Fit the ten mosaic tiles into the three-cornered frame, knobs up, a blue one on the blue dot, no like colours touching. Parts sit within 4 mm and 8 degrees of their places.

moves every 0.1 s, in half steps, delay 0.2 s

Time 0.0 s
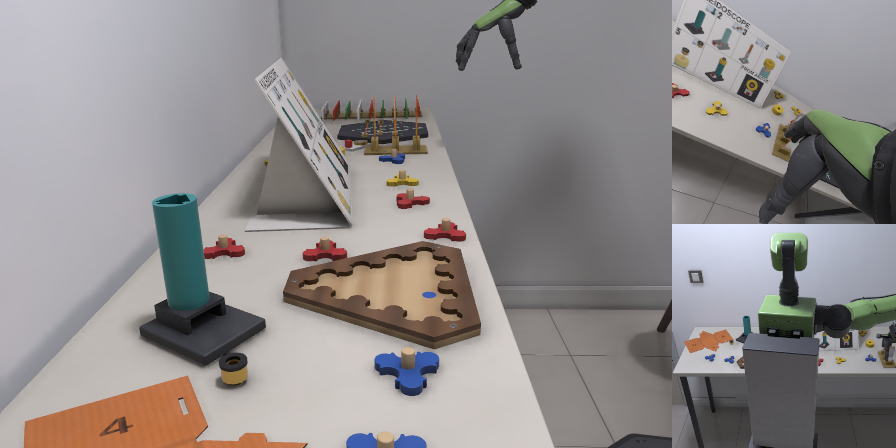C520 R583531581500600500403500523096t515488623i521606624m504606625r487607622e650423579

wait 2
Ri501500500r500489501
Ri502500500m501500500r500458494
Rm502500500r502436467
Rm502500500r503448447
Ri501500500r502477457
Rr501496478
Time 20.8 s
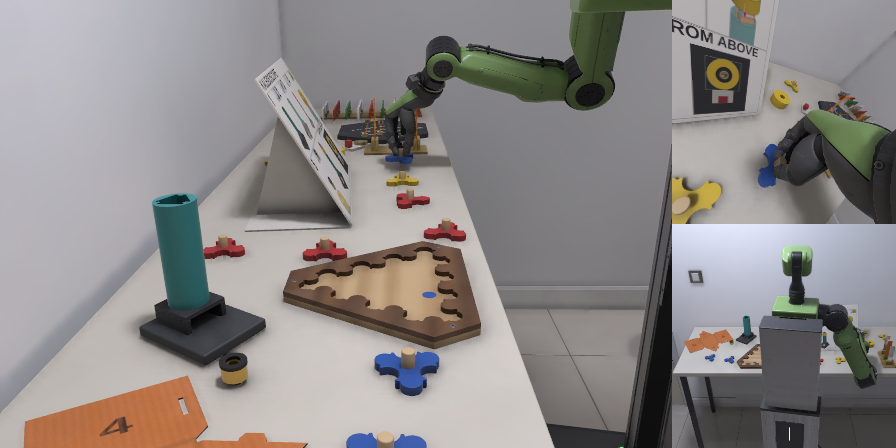C520 R534571566501600500440501580005t515536624i524557626m506555625r490540561e622537545

R502474500
R502488500
R500496500
hold
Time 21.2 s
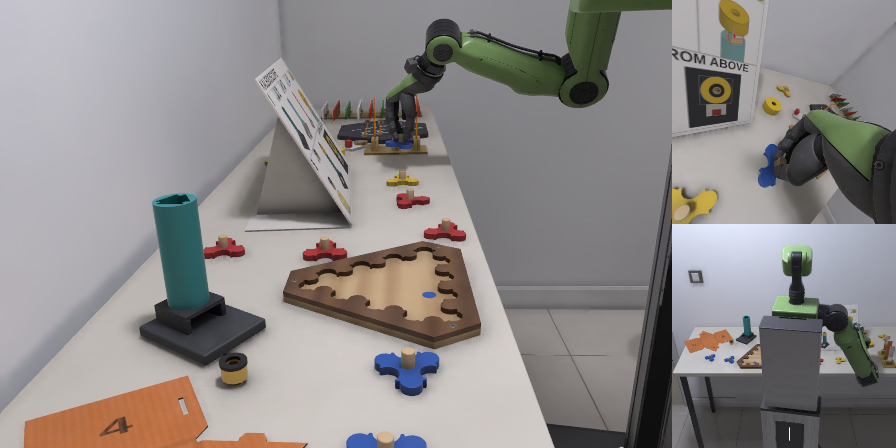C520 R534564566501600501443500582005t515536624i524557626m506555625r490541560e620536547

hold
R510498495498504500500
R521494490496510500500
R541488481494518500500
R558482473492526501500
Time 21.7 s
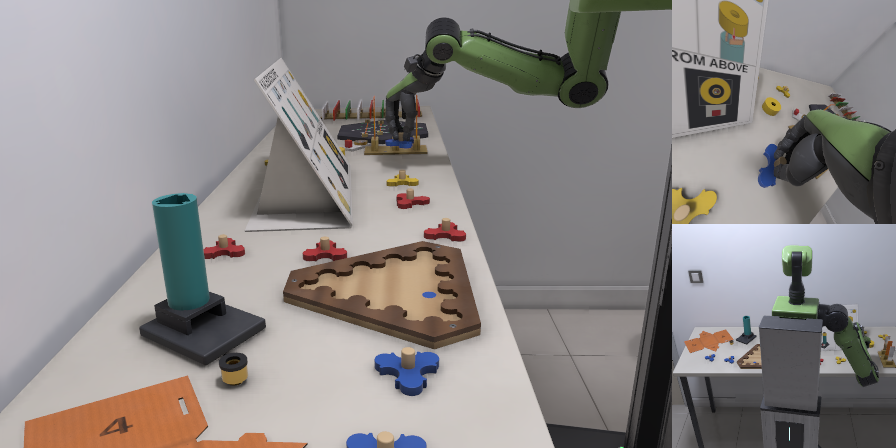C520 R534564566501600501444500583005t515536624i524557626m506555625r490541560e620536547

R574478466490532501500
R575478464490534501500t502508498i498494498r500500499
R560482471492528501500r500501498
R537490481494518500500t502509498i498493498m500498500
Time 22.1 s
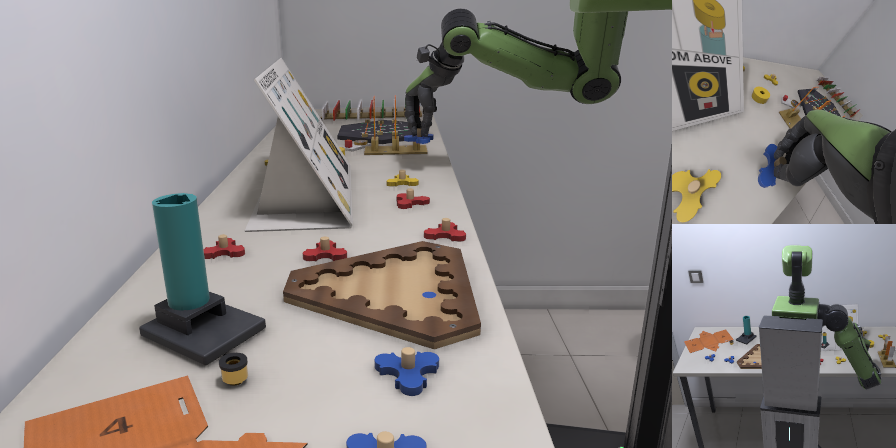C520 R545560560500600495458504591005t515536624i524557626m506555625r490541560e627534548

R517496491r500501498
Rm500498499
Rt502509497
hold
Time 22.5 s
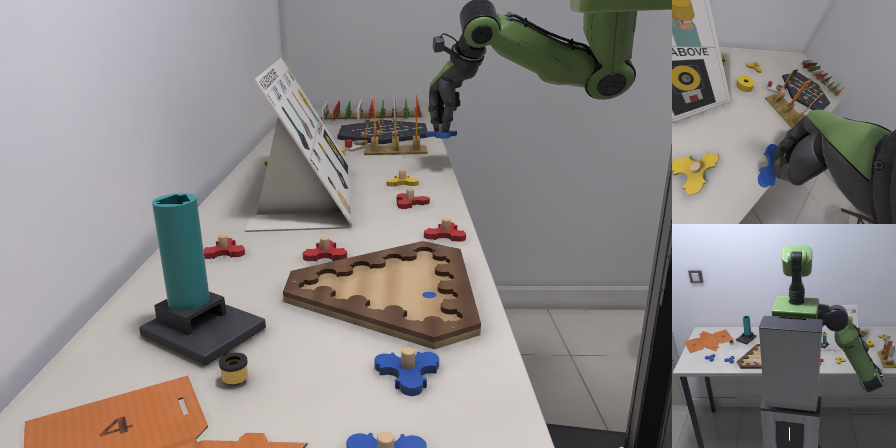C520 R554558556498600491472508596005t515536625i524557626m506554625r490542558e632532548

hold
B499500503
B498500509
B497500516
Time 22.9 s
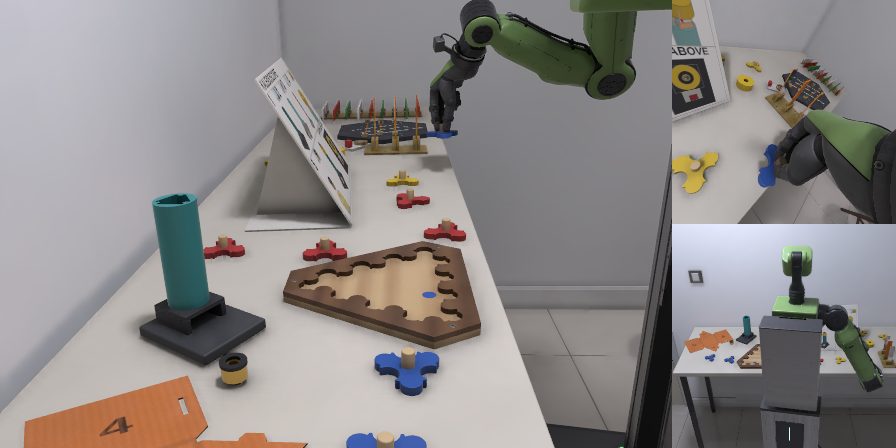C520 R554558556498600491472508596005t515536625i524557626m506554625r490543557e632532548

B497500523
B496500530
R498500500 B494500536
B493500542
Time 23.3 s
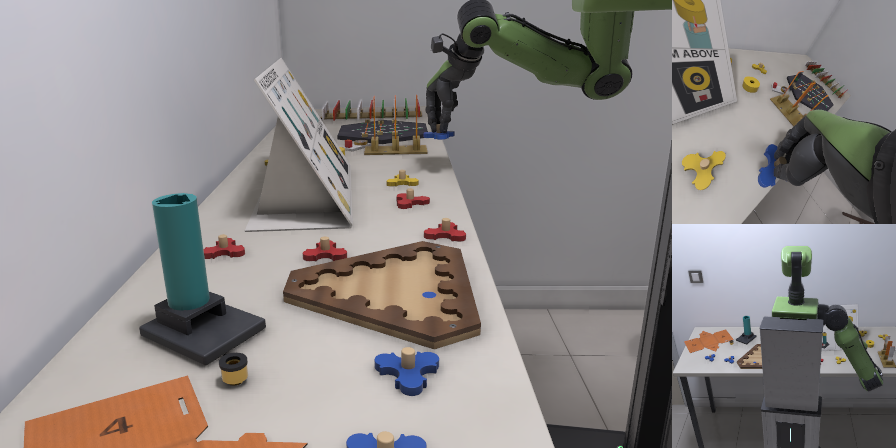C520 R552558553498600491468508594005t515536625i524557626m506554625r490543557e630533548

R500498498 B492500548
B492500554
B490499559
B490499563
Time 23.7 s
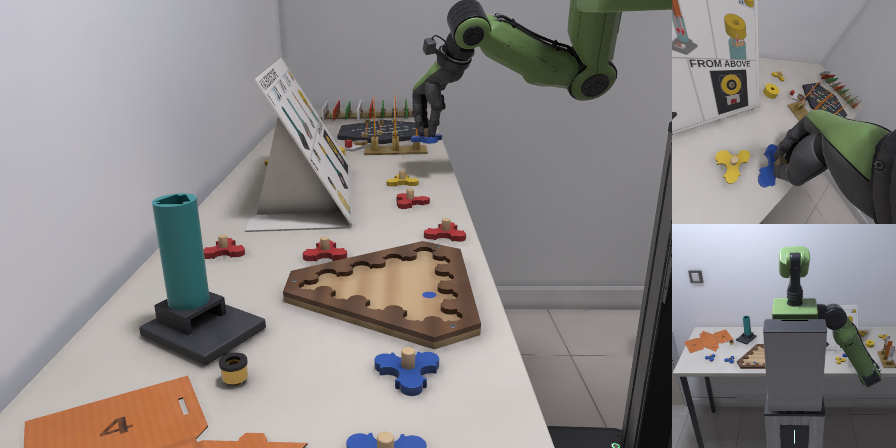C520 R544558544499600491457508590005t515536625i524557626m506554625r490543557e622533548

R500500500 B489499568
B489499571
B487499576
B487499579
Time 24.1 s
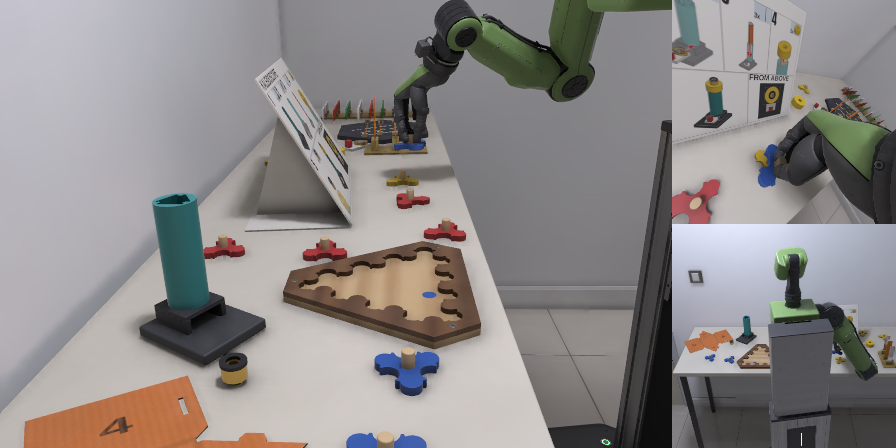C520 R534558530501600491441508581005t515536625i524557626m506554625r490543557e610533547

B487499582
B487499584
B486499586
B486499588
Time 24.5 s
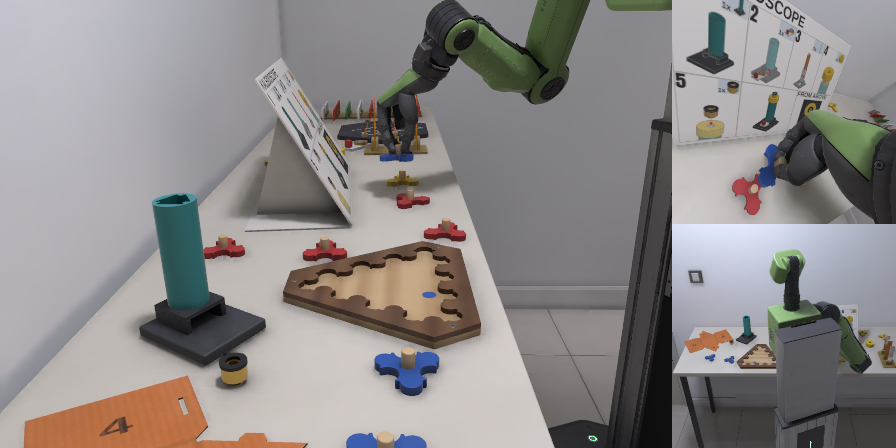C520 R526558509503600491425508565005t515536625i524557626m506554625r490543557e596533543

B486499589
B486499589
R500500498i499492497m500499500r500500499 B485499589
B485499588
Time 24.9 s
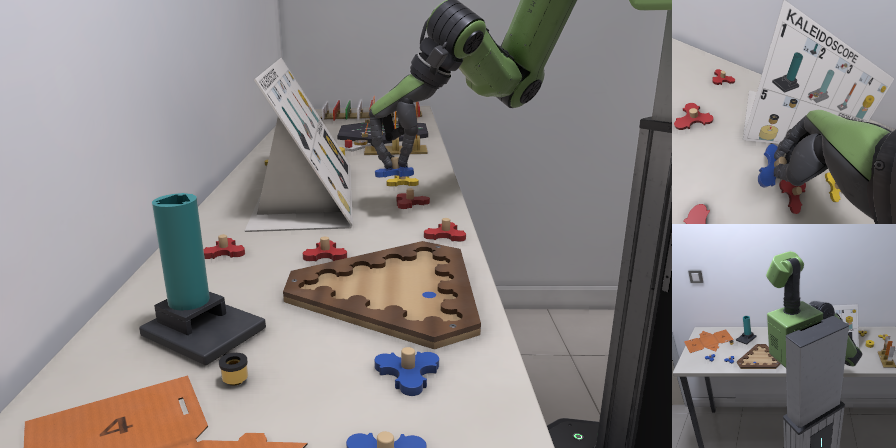C520 R523558484505600492411508544005t515536625i524557626m506554625r490543557e582533535

B486499588
B487499586
B487499584
B487499580
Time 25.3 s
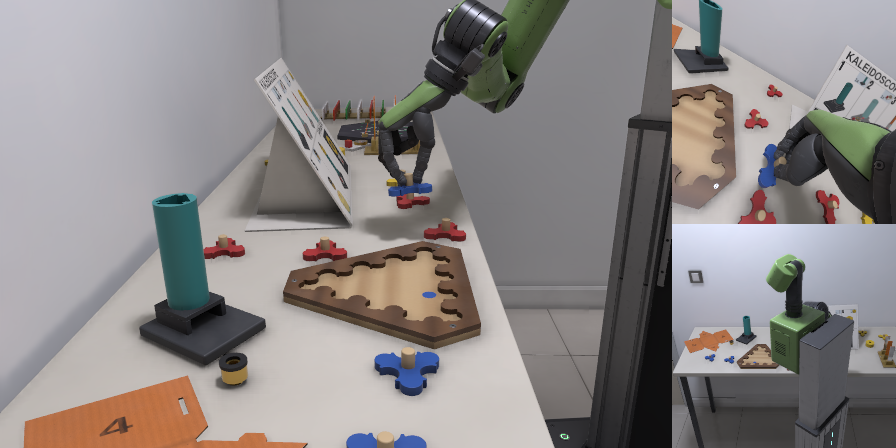C520 R526558459507600494402508520005t515536625i525556626m506555625r490543556e570533524

B487499577
B488499573
B489499570
R500500500 B490499565
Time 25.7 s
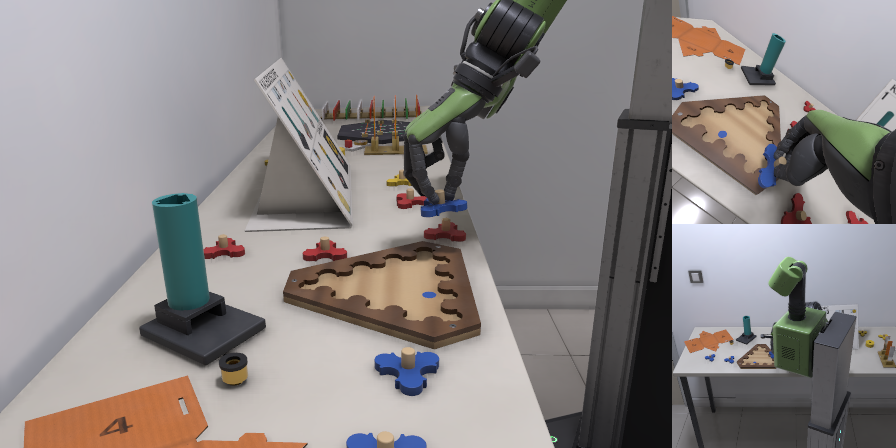C520 R535558438508600496400508497005t515536625i525556626m506555625r490543556e563533511

B490499560
B491499555
B492499549
B493499543
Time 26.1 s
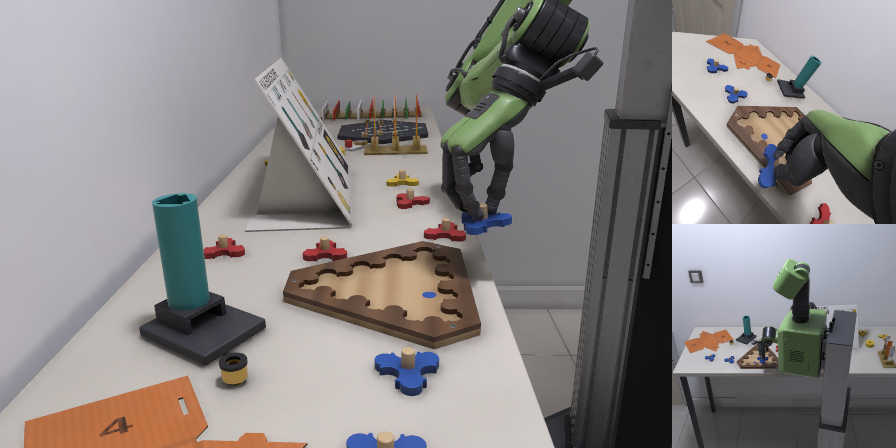C520 R545558422509600498403508478005t515536625i525556626m506555625r490543556e559533499

R498500500 B494499537
B495499531
B496499524
B497499518
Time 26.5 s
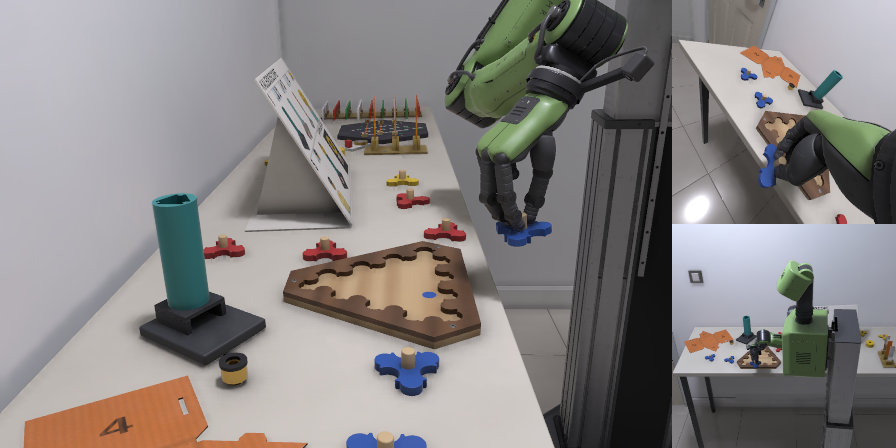C520 R554558413509600499407508465005t515536625i525556626m506555625r490543556e557533491

R500500502 B498500511
hold
hold
hold
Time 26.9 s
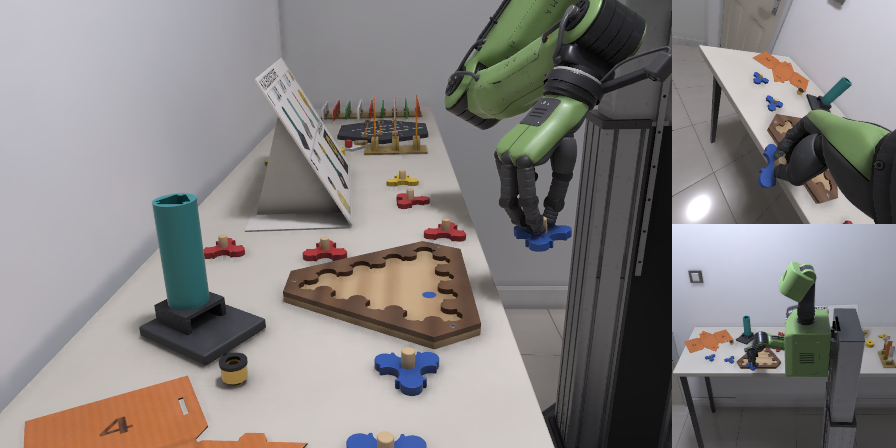C520 R558558410509600499409508460005t515536625i525556626m506555625r490543556e557533488

R492502499500506502500
R478504500500512502500t503509498
R458508499502522506500
R440510497503532508500
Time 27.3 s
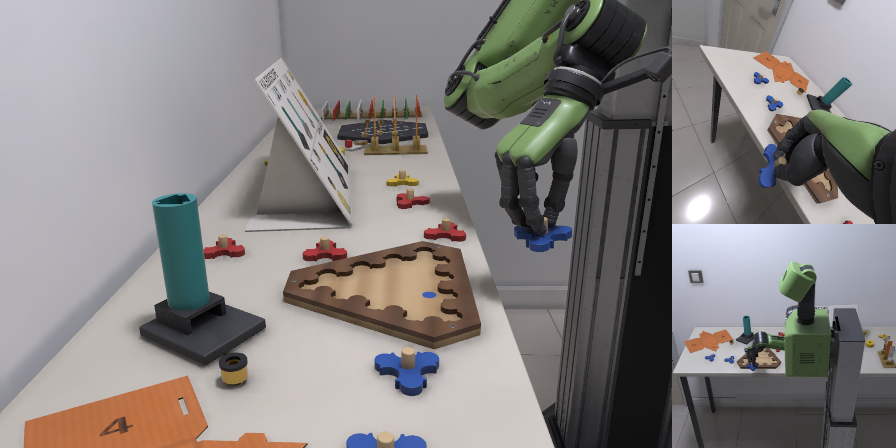C520 R557558410509600499408508461005t515536625i525556626m506555625r490543556e556532488

R423514496501542510500
R411516497499550512500
R408518499497554512500
R412522501497554512500
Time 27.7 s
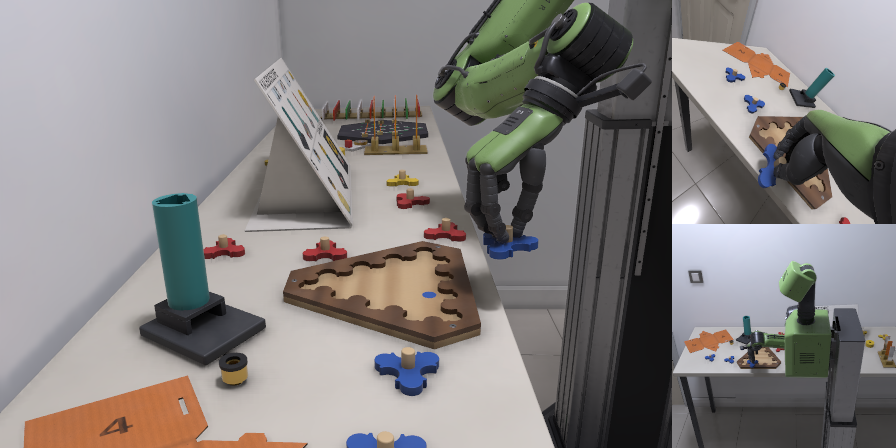C520 R546560409504600499402503482005t515536625i525557626m506555625r490543556e551530485

R436534501500548506500
R464542501502538498500
R488536501502524496500
R496522502502512498500
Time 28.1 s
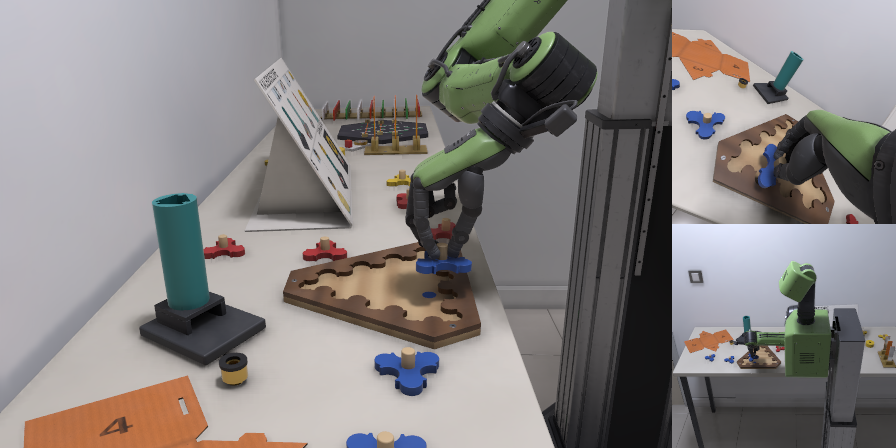C520 R528566409496600498402497519005t515536625i525557626m506555625r490543556e547528479

R500510502500506498500
R500502500500502500500
R500500500
hold
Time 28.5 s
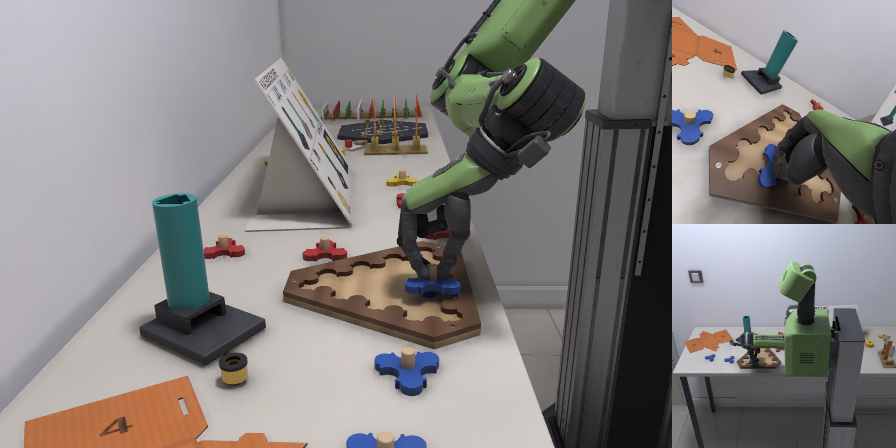C520 R527571410499600499405499532005t515536625i525557626m506555625r490543556e549530476

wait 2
R500500502
R498502504
R496502506502498502500
R497502508
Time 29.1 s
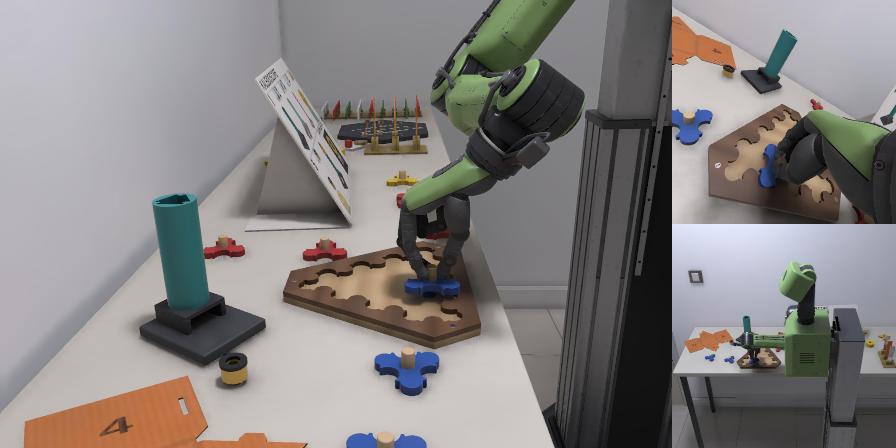C520 R527572410498600499405499531005t515536625i525557626m506555625r490543556e549530476

R498504506
R500504504
R500506502
R500510500
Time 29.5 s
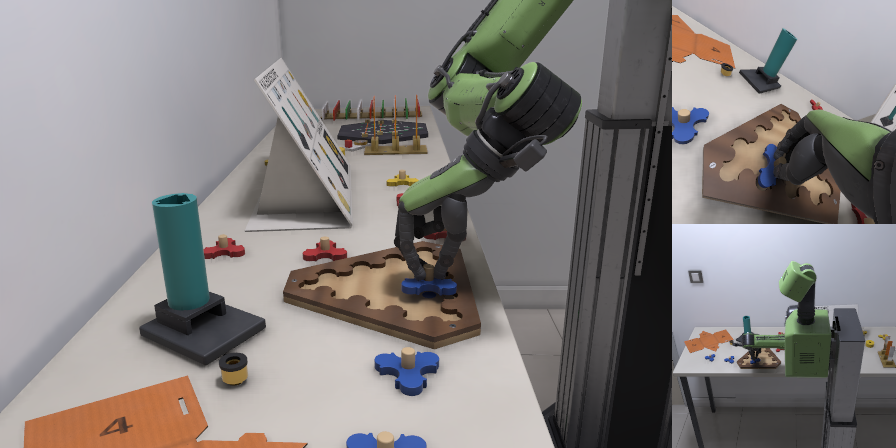C520 R526572411498600500405498531005t515536625i525557626m506555625r490543556e549529477

R500510500500498498500
R500510500
R500508500
R500508500
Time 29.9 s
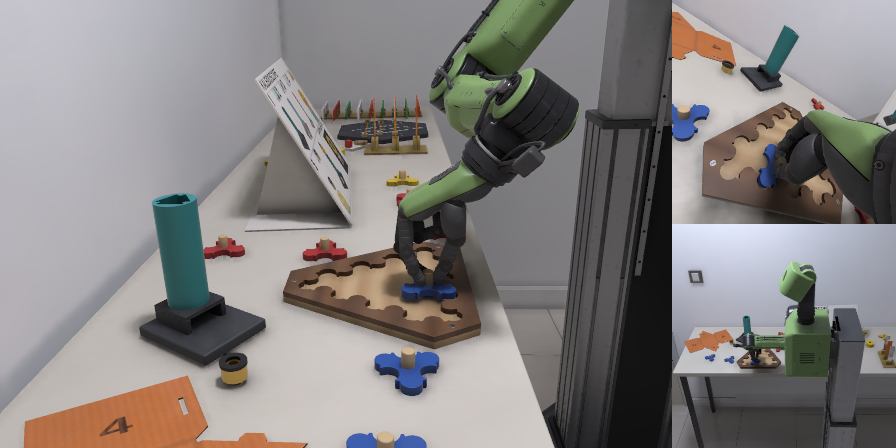C520 R526574411498600500405498530005t515536625i525557626m506555625r490543556e549530478

R500506500
hold
hold
hold
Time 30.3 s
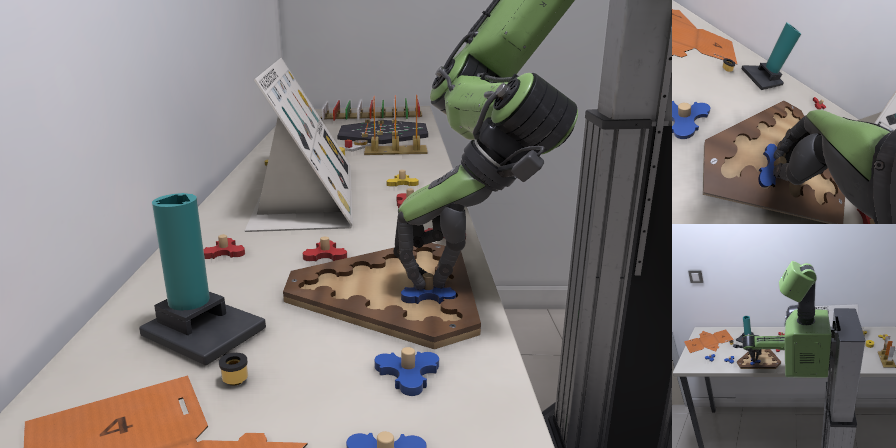C520 R526575411499600500405499530004t515536625i525557626m506555625r490543556e550530478

Rt503506498i498494498m500499500r500500501
Rt502504499i498496499
Rt501501500i500498500m500499500
Rt500499500i500501500m500501500r500500499
Rt500498500i500502500m500503500r500500499
Rt500497500i500504500m500504500
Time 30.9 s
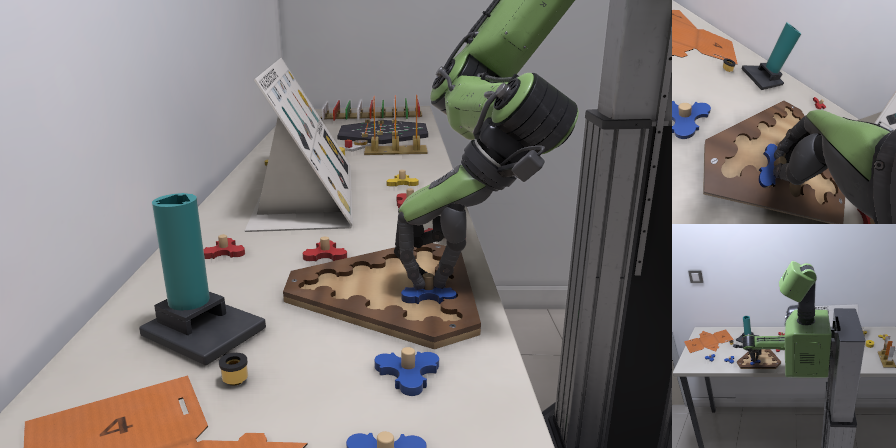C520 R526575411499600500405499530005t515536625i525558626m506555626r490543557e550530478

Rt500496500i500504500m500505500
Rt500495500i500504500m500503500
Ri500504500
R500500502t500493501i500505500m500504500r500499502
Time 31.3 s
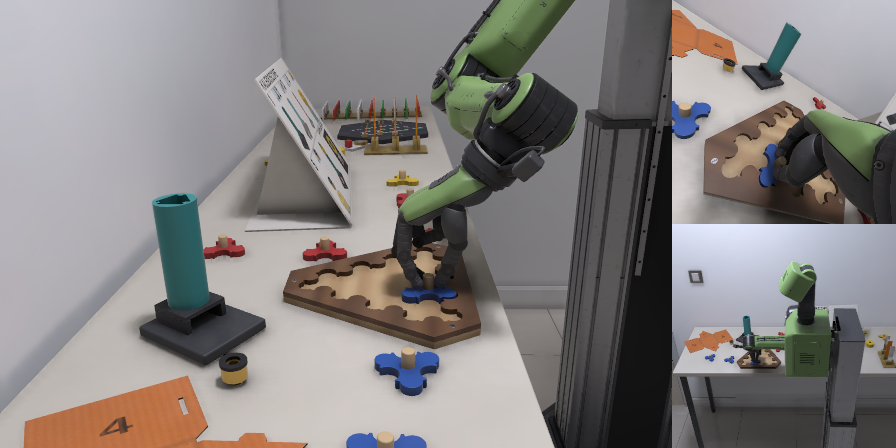C520 R526575411499600500405499530011t515534624i524561626m506559626r490543556e550530478

R500490502500498502500t500491500i500507499m500506500r500499505
R498476498500494504500t500491500i500505499r500499505
R495456484498484506500t500498500i500501500r500499506
R493442464498474506500t500502500r500499505
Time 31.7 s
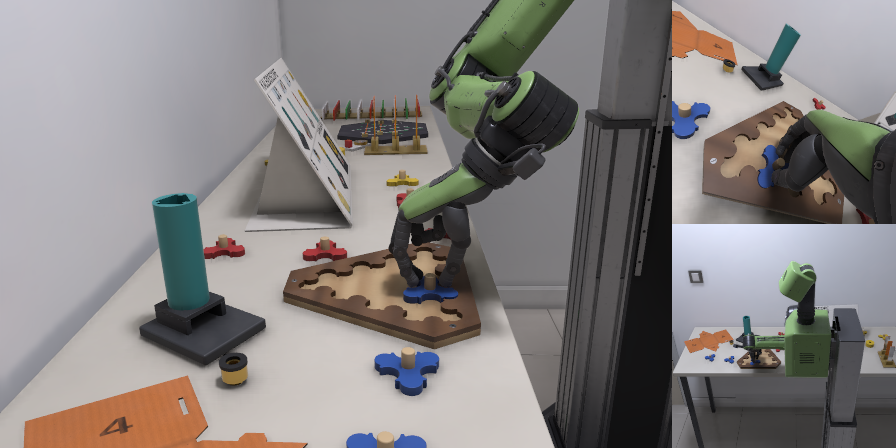C520 R526574411498600500404498529024t515526625i524567625m506564625r490541559e549530478

R482452429500466502500
R474472398502462498500i499499500
R468486376504460494500t500501500r500500501
R465492368504458494500t500501500
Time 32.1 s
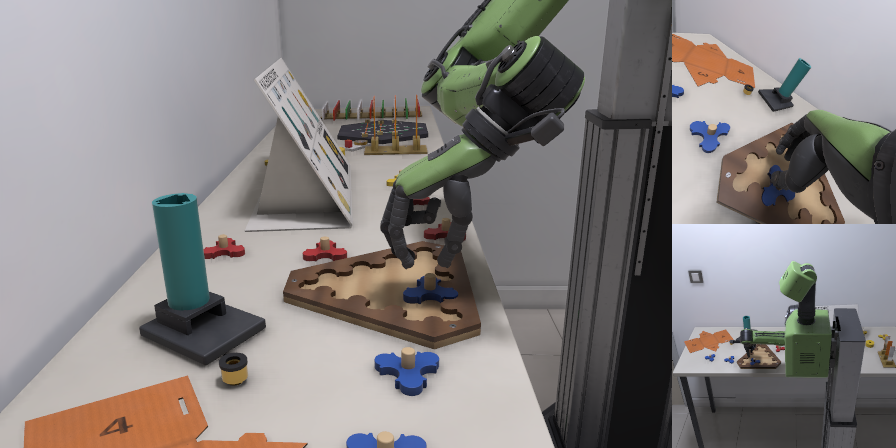C520 R523564401496600499401496510025t515527625i524567626m506566626r490540565e546527475

R465496366502458494500i500499500
R465498366502456496500
R467502368500454498500
R470504372498456500500
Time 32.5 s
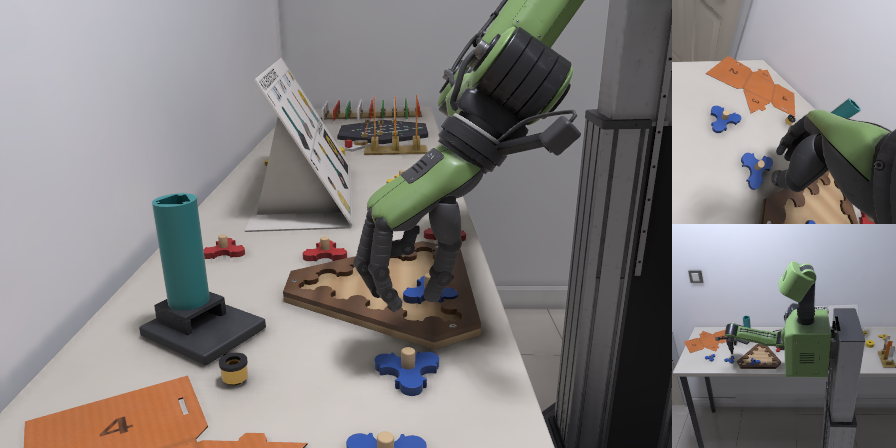C520 R516563374501600501402501480023t515528625i523566625m506566626r490540566e549528455

R475506388498462502500
R481504409496468502500
R487502439496478504500
R493502466496488502500
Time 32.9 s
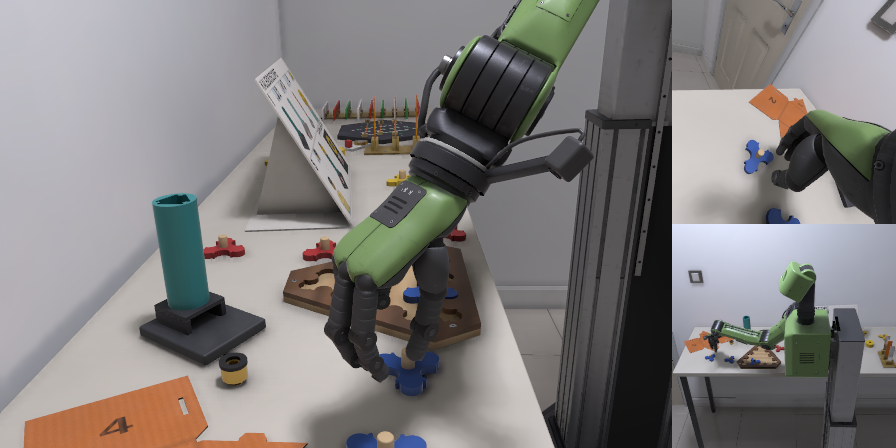C520 R510564350501600502412502453023t515528625i524566625m506566626r490540566e553523434

R497502488498494502500
R500502498
hold
hold
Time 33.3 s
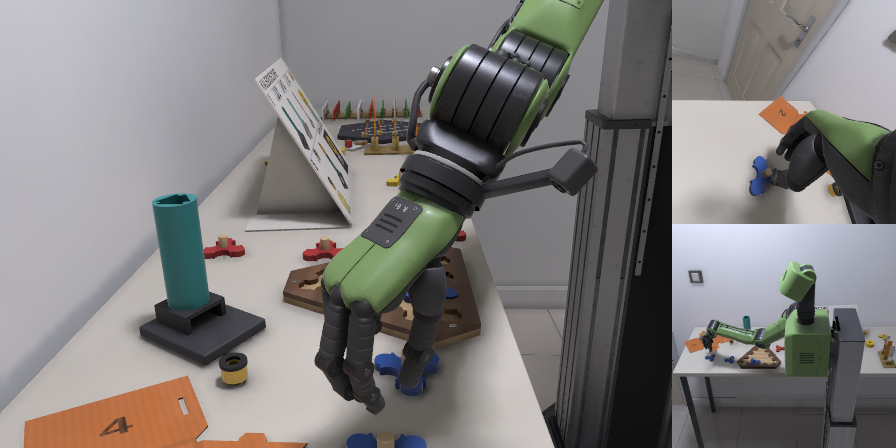C520 R508564343499600501416499445023t515528625i524566625m506566626r490540566e554520427

hold
R500512500t500502499i500499499m500498499
R498524502t500507498i500497499m500496498r500500498
R498540502500498498500t500502500i500499500m500499500r500499500
R498550502t500504499i500498500m500498500r500500499
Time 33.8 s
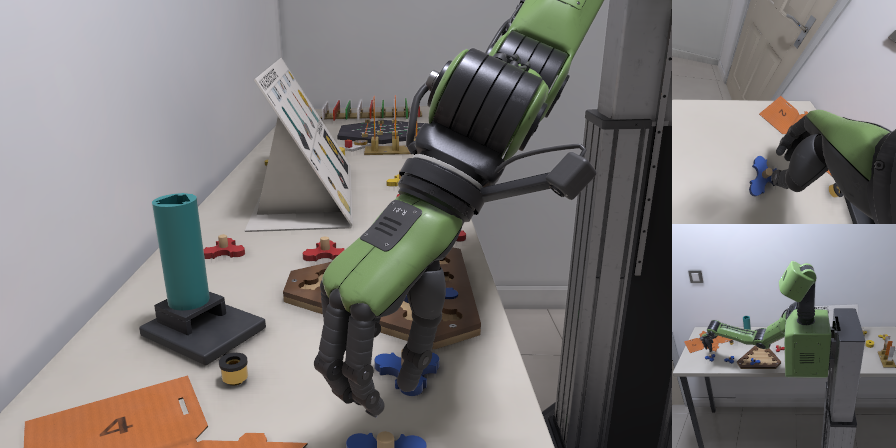C520 R508565343499600500416499445021t515529624i524565625m506565625r490540566e554520427

R500548502500496498500t500504499i500498500m500498500r500500497
R500536502t500499500i500499500m500499500r500500501
R500522500t500500501r500500501
R500512500t500497502r500500503
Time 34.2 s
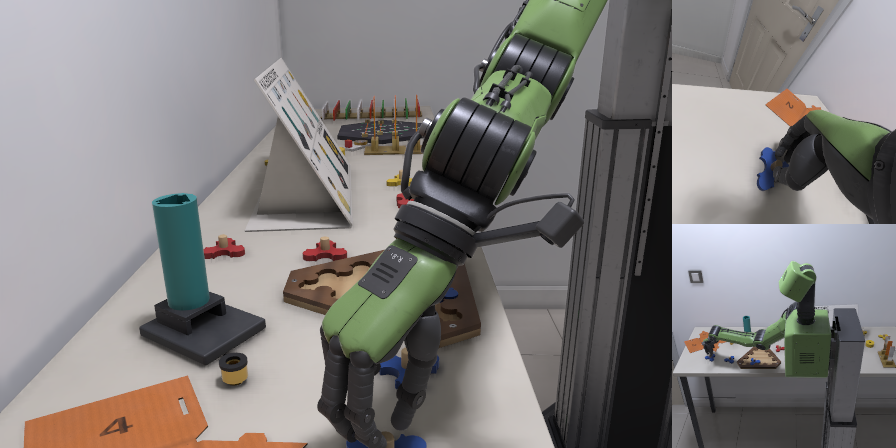C520 R508575344500600500418500443013t515534623i524562625m506562625r490540563e556521427

Rt500501500i500499500m500499500r500500501
Rt500499500i500500501m500500501
R500500500t500504500i500497500m500497500
Ri500496500m500496500
Ri500494500m500495500
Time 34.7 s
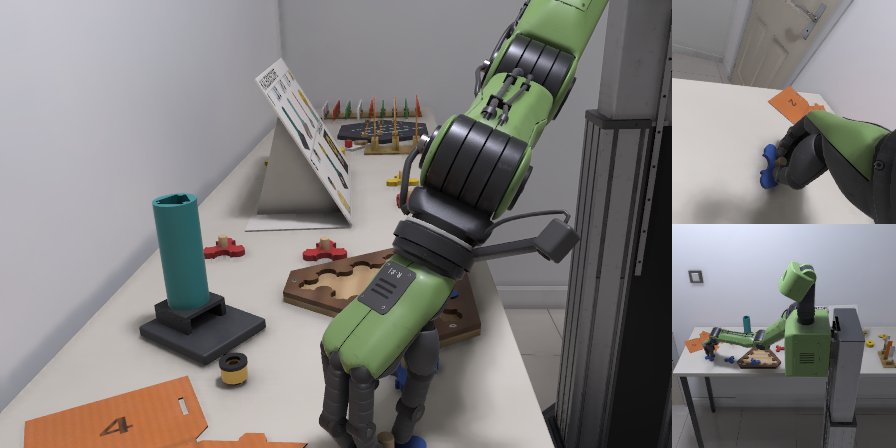C520 R508577344500600500418500443015t515532624i524562626m506562625r490540566e556521426

Rt500504500i500495500m500495500
Rt500499500i500500499m500495500
Rt500501500i500499500m500499500
Rt500506498i499496499m500499499r500500499
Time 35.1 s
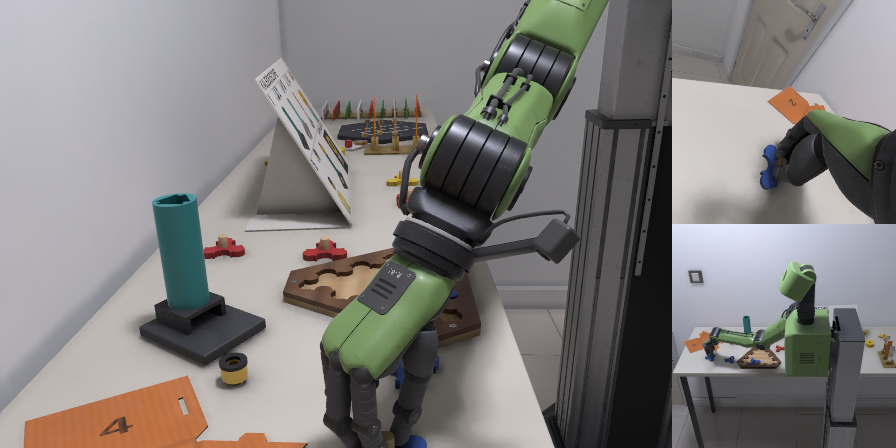C520 R508577344500600500418500443007t515535625i524558626m506557626r490540566e556521426

Rt500508498r500500497
Rt500506498
R502496500t501507498m500497499r500500497
R502490500i499496499r500500497
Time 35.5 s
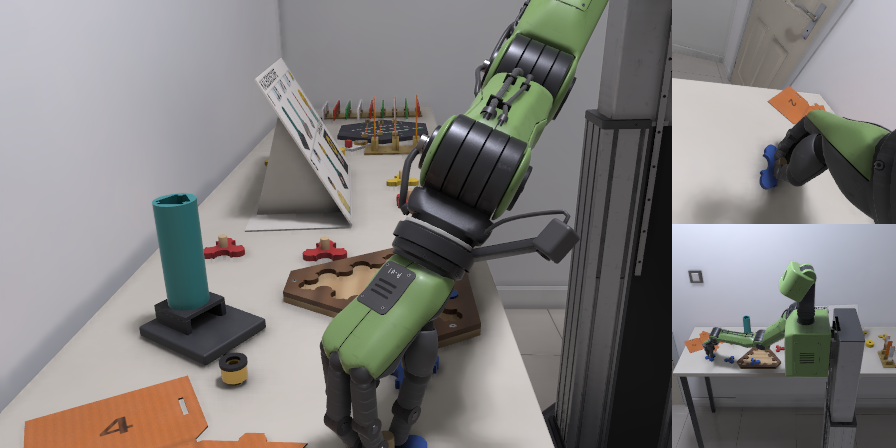C520 R508577344500600500418500443006t515536624i524557626m506557625r490540564e556521426

R500482500
R500474500500502502500r500501498
R500476500r500501498
R500482500
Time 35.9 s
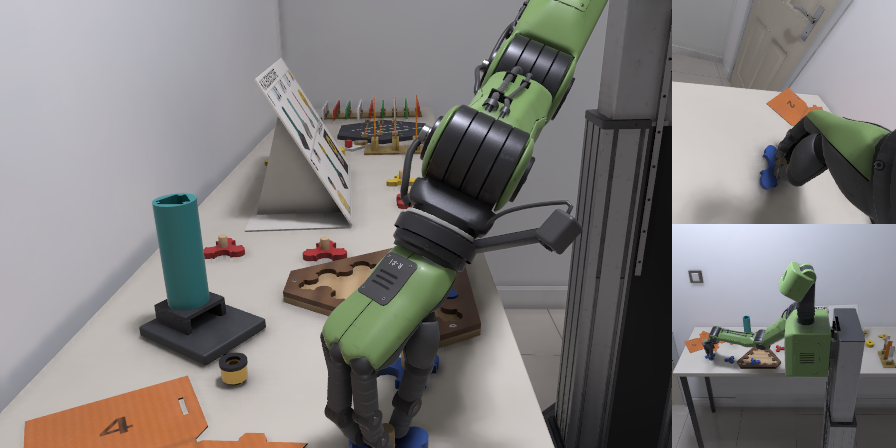C520 R508575344500600500418500443006t515536624i524557626m507556625r490540561e556521426

hold
R500496500
hold
hold
